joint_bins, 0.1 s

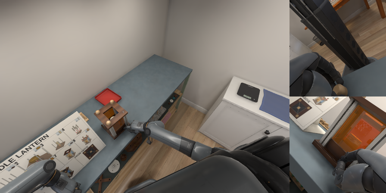R joints 3 25 -39 84 59 -19 -43, 486 -74 5, 22 25 -94, 63 69 34, 0, tips 35 77 94, 30 110 121, 6 40 65, -13 37 60. L joints 9 66 -54 101 92 -67 -117, 271 309 25, 0 -1 -100, 72 70 0, 17, tips 17 -30 123, 25 -64 124, 6 -63 125, -13 -41 58. Torso joints 898. Base. Camera 120 -27 800, 61 -23 -76, -35 -94 0

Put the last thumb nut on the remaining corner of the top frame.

128 128 128 128 128 128 128 0 128 128 128 128 128 128 128 128 128 128 128 128 129 125 128 135 124 130 141 7 128 128 128 128 128 128 128 128 128 128 127 127 128 128 128 128
